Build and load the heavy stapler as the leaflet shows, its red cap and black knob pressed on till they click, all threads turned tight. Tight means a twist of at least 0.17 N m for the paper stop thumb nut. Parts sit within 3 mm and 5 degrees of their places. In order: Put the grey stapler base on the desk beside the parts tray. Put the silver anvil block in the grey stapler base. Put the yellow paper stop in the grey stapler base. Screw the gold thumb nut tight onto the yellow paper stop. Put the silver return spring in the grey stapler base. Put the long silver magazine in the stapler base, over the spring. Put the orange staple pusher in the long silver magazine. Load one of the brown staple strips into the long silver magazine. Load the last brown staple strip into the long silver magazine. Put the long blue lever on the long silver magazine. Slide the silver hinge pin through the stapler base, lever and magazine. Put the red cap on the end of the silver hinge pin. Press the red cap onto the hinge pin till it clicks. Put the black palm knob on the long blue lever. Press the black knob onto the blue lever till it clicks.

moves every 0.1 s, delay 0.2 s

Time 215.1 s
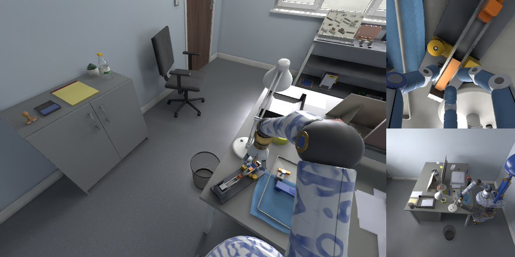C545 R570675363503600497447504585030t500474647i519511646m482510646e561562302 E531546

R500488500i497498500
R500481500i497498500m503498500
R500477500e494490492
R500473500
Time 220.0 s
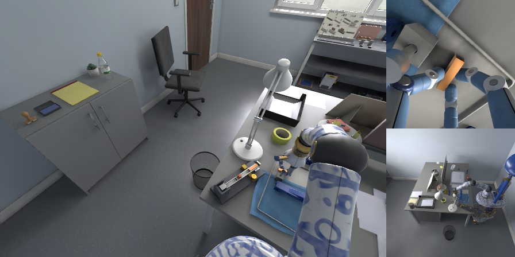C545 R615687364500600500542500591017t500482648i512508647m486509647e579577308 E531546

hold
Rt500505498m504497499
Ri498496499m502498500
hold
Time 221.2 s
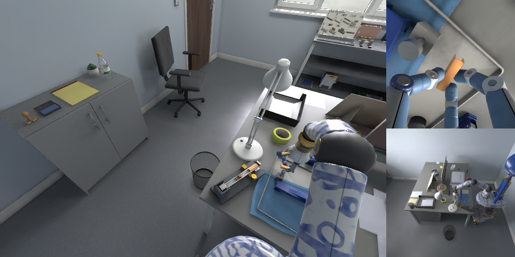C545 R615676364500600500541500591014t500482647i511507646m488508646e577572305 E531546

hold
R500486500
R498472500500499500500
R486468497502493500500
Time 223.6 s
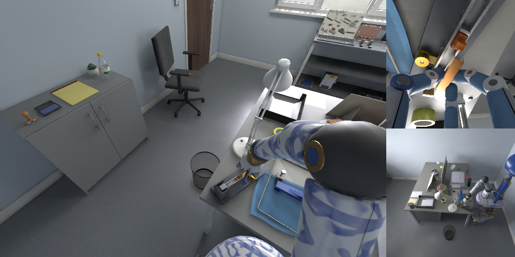C545 R560669355508594532450476583014t500482647i511507646m488508646e550546285 E531546

hold
hold
hold
R500501499
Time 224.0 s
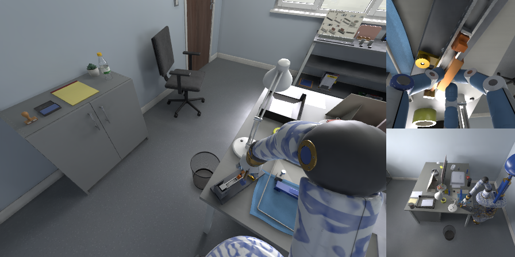C545 R560670355509594532450477584014t500482647i511507646m488508646e549547285 E531546

R500503499
R500505500
R500505500
R500504500
R499502499
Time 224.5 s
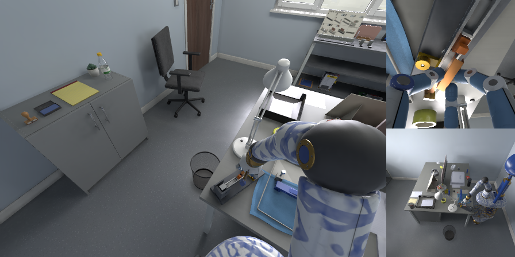C545 R560671355509594532450477584014t500482647i511507646m488508646e549547286 E531546

R498501499
R498500499
R498500498
R499502499498499503500
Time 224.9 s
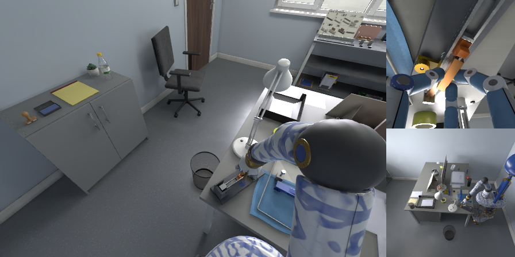C545 R559673355509594532450477584014t500482647i511507646m488508646e548548287 E531546

R501503500496500507500
R503504501495500508500
R502504501495500508500
hold
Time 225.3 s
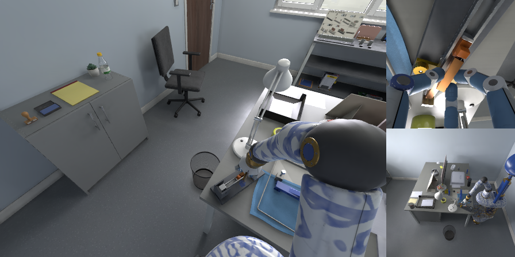C545 R559673355505596529451477584014t500483647i511507646m489508646e553548288 E531546

R501502500499500502500
R501502499
R502502498i499496499m499496499
hold
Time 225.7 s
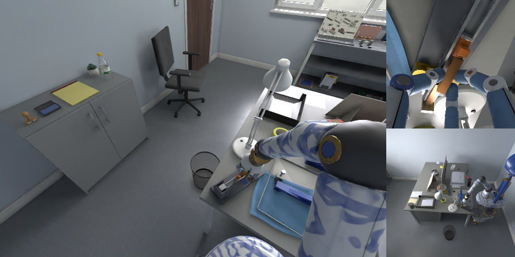C545 R559674355498597525453477585013t500483647i511508646m489509646e559550289 E531546

R501502498
R501502499499500499500
R501502500498500499500
R500502501497500498500
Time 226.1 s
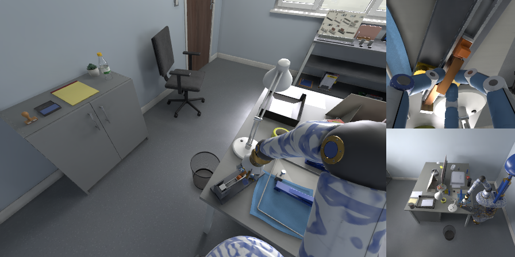C545 R560674355498597525453477585013t500483647i511508646m489509646e560549288 E531546

R500503501496500498500
R500503501494500497500
R500503501493500495500
R499502503492500494500i498496499m502497499
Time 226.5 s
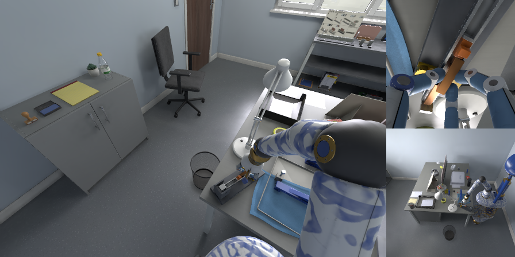C545 R560674355500598521452482586013t500483647i510508646m489509645e558550290 E531546

R499502503491500494500
R499502503491500494500
R499502502492500495500
R500501501495500497500
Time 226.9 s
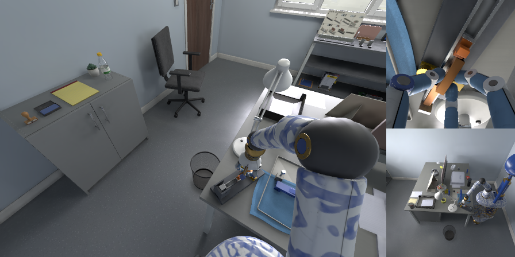C545 R559675355507599509451496587013t500483647i510508646m489508645e553553294 E531546

R500501501
hold
R500501500
hold
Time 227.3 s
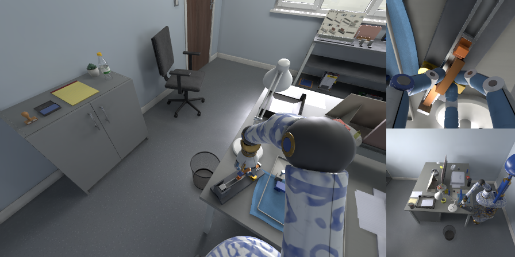C545 R559675356512599501451505587013t500483647i510508646m489508645e550555297 E531546

hold
Rt500503499i499497499m501498500
Rt500501500i500499500m500499500
Rt500499500i501500500m499500500
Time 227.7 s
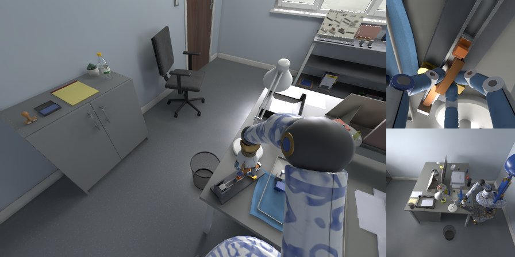C545 R559675356512599501451505587013t500483647i509508646m489508645e550556297 E531546

Rt500498500i502501500m499501500
Rt500498500m498501500
Rt500497500i503501500m497501500
Rt500496500i504501500m497501500
Rt500496500i503501500
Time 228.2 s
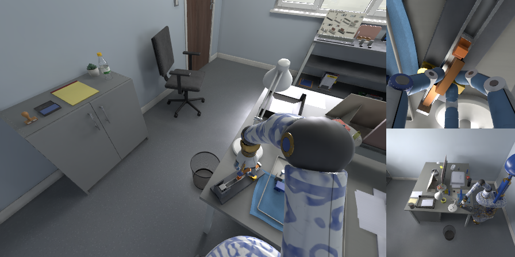C545 R559675356512599501451505587016t500482647i510510646m488509646e550556297 E531546

hold
Rt500501500i503501500m498500500
R500498500t500501500i504500501m498500501
R500493500m497500501
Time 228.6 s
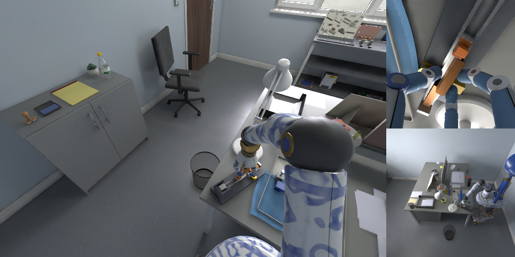C545 R559676356512599501451505587022t500478647i514511646m485510646e550556297 E531546

R500487500
R500481500
R500477500
R500473500
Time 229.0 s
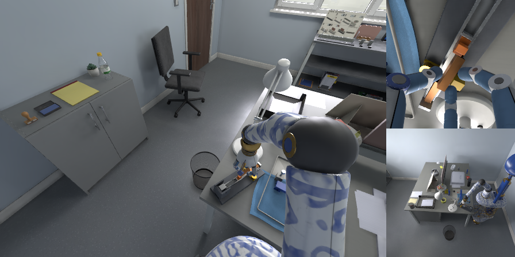C545 R559673356512599502451504587025t500479647i517511646m483510647e550554296 E531546

R500474500i501500500
R500484500
R500495500
hold
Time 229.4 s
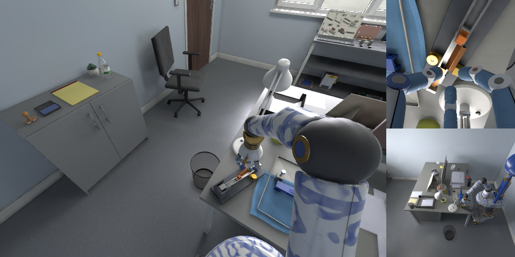C545 R559662356512599502451504587025t500479647i517511647m482510647e550550290 E531546

hold
R498506502494500498500t500497500i503501500m497502500
R496512505488500496500
R495516507485500495500
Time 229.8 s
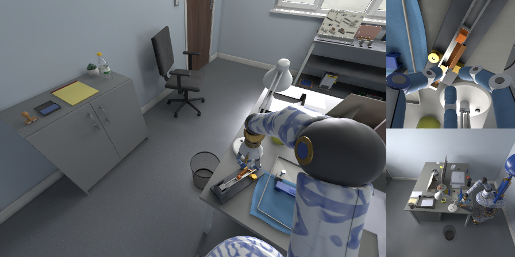C545 R559660356512599501451505587026t500479647i518511647m482510647e550549289 E531546

R496515506485500495500i501501500
R496515506485500496500
R495516507485499496500
R495515506486499496500
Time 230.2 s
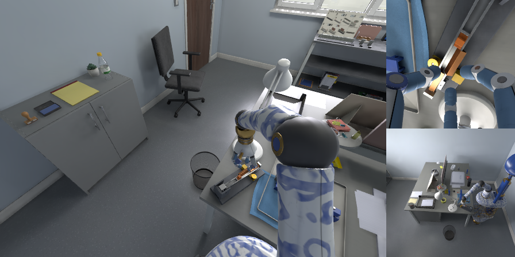C545 R557666357518597482452525584032t500476647i521512647m480512647e547560302 E531546

R496513505488500497500
R498508503493500498500
hold
R500500500
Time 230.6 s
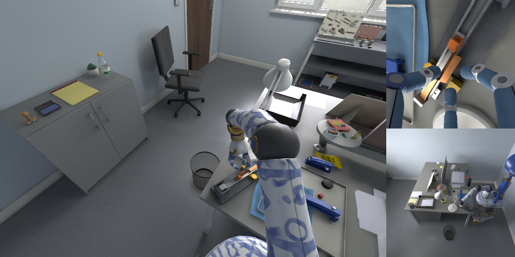C545 R555673359524589461454546576032t500476647i521512647m479512647e544577314 E531546

R500500500
R500501500
R501504497
R502509494
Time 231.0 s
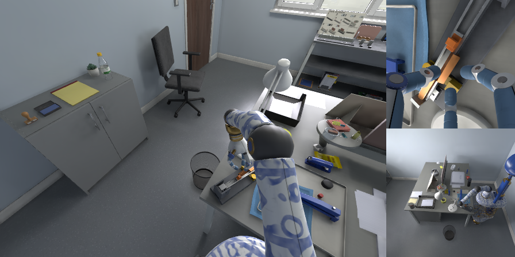C545 R555673360525588460454547575032t500476647i521512647m479512647e544577314 E531546

R503511494
R503509494
R501505496
hold
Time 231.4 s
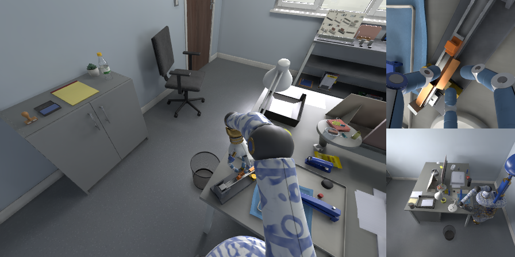C545 R556677358525588460454547575032t500476647i521512647m479512647e544577314 E531546

R500500500
hold
Rt500503500i498499500m502498500
Rt500505500i496497500m504497500
Rt500505500
Rt500505500i496497500m505498500
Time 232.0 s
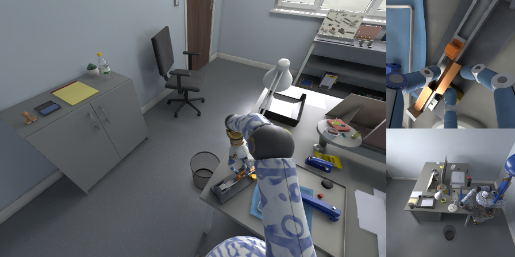C545 R556678357525588460454547575031t500476647i520512647m480512647e544577314 E531546

Rt500505500i495498500m505498500
Rt500505500i495498500m505498500
R500500500t500500499i499500500m505497500
Rt500499499m505496499
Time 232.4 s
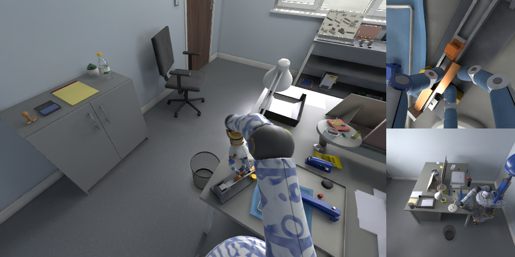C545 R556678357525588460454547575020t500482647i516509647m484509647e544577314 E531546

Rm505496499
Rt500502500i498498499m502498499
Rt500506499i495496498m503497498
Rt500506498
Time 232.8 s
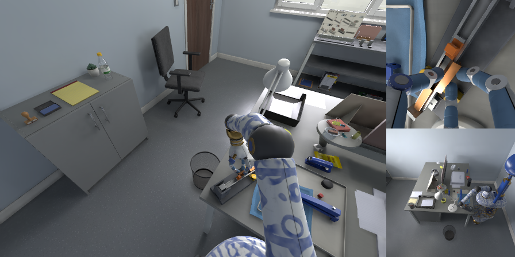C545 R556678357525588460454547575017t500481647i515509647m489507647e544577314 E531546

hold
hold
R500496500t500504498i499497499m501496498
R500492500
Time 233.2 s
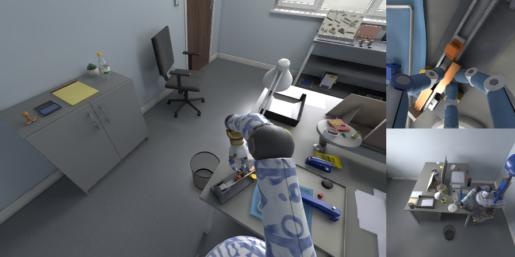C545 R556678357525588460454547575014t500482647i512508646m490507646e544577314 E531546

R500490500
R500489500e496495497
R500488500
R500489500
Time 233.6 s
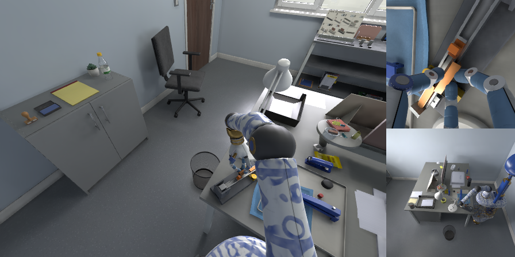C545 R556675357525589460454547575014t500482647i512508646m490507646e544576313 E531546

R501493500
R500497500
hold
hold
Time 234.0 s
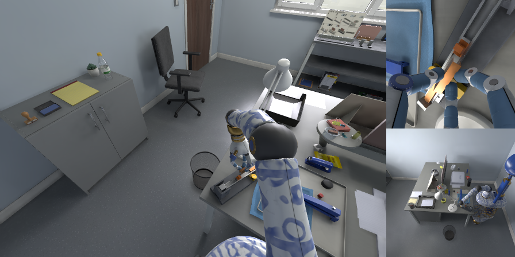C545 R556671357525589461454546575014t500482647i512508646m490507646e543574312 E531546

R502497496512499505500
R504494492525497510500
R505492488530497512500
R504496490530497513500
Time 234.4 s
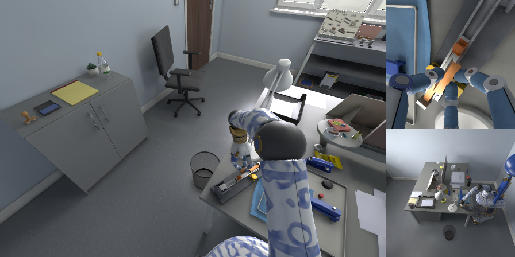C545 R557671356520594472451535580014t500482647i512508646m490507646e545569309 E531546

R503500491530497513500
R504501491529497512500
R503501495518498507500
hold
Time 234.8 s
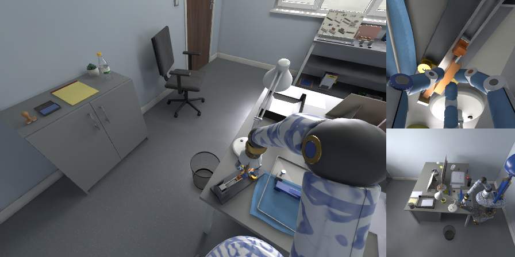C545 R558669354500598521445482581014t500482647i512507646m490507646e556547286 E531546

R499501500501500501500
hold
hold
R501501502
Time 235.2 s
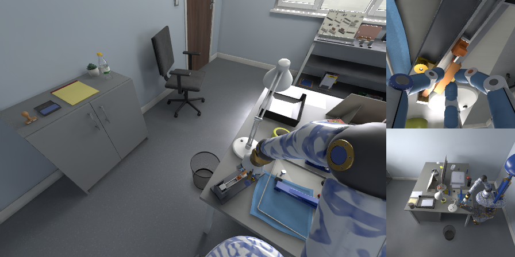C545 R558670353498596527445476580014t500482647i512507646m490507646e558546284 E531546

R502503502499500500500
R502505501
R501505500
R500504500
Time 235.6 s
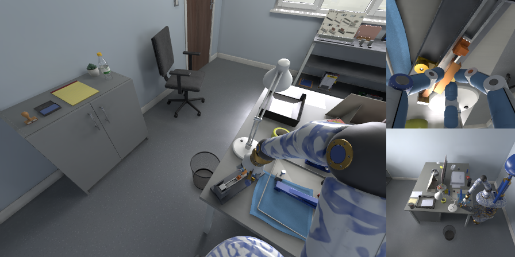C545 R559670354498596526445477580014t500482647i512507646m490507646e559547285 E531546

R500504500
R499503499
R498501499
R497500499
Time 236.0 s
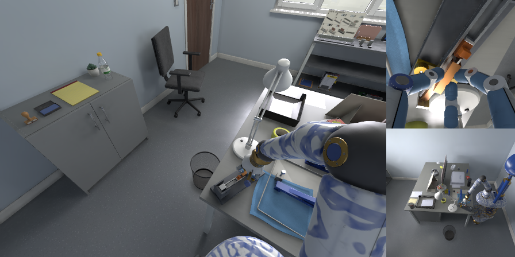C545 R559673354498596526445477580014t500482647i512507646m490507646e559548286 E531546

R497500499
R500502499498500503500
R502503500496500506500
R503504501495500508500
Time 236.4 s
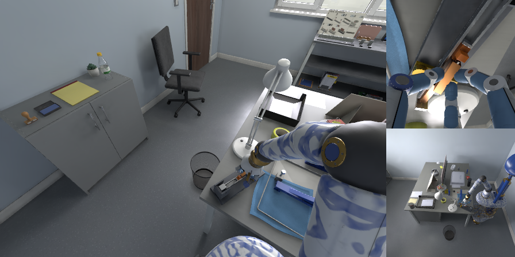C545 R558673353497597526445477580014t500482647i512507646m490507646e558548287 E531546

R502503502496500508500
R501502500498500505500
R501500499
R501500498
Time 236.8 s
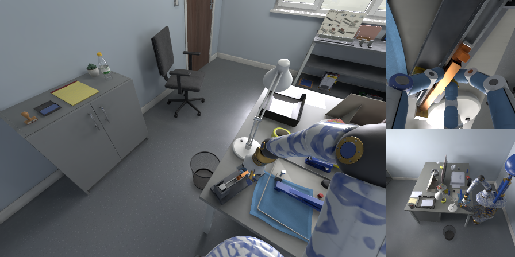C545 R559674354487597520447476582013t500482647i512507646m490507646e566551288 E531546

hold
R501500498
hold
R501501499498500500500
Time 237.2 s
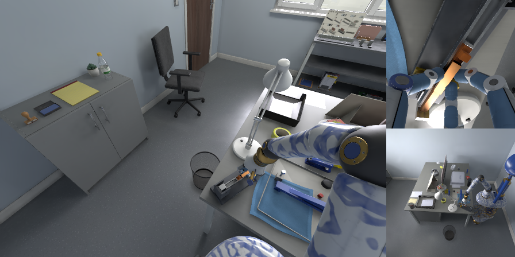C545 R559674353487597520447476582013t500482647i512507646m490507646e568551288 E531546

R500501501497500499500
R500501501497500498500
R500500501497500498500i498498499m503497499
R500500502495500497500
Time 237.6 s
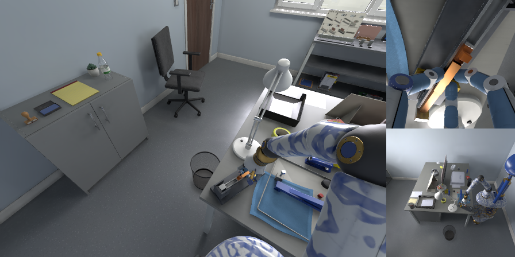C545 R559675353488598517447480582013t500482647i512507646m490507646e566551289 E531546

R499501502492500495500
R498500503491500494500
R498500503492500494500
R499500503492500495500
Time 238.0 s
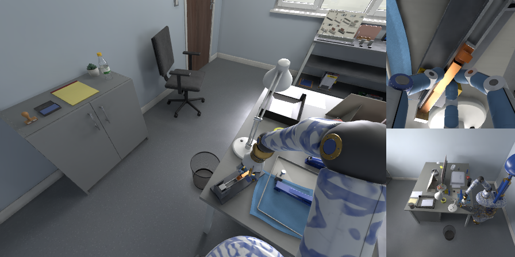C545 R559675353493599508446489584013t500482647i511508646m491507646e563553292 E531546

R499500503492500495500
R499501503495500497500
R498500502
R498500501
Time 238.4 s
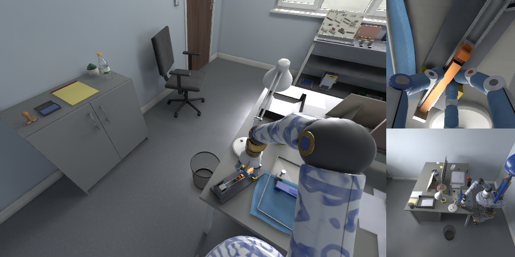C545 R558675354500600497446503584012t500482647i511508646m492507646e558556297 E531546

R498501501
hold
hold
R500500500
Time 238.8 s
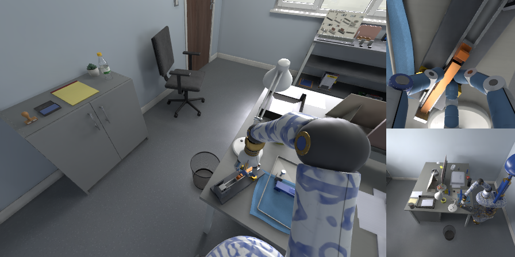C545 R558675355501600496446504584012t500482647i511507646m492507646e557557298 E531546

hold
hold
hold
Rt500502499i499499499m501498499
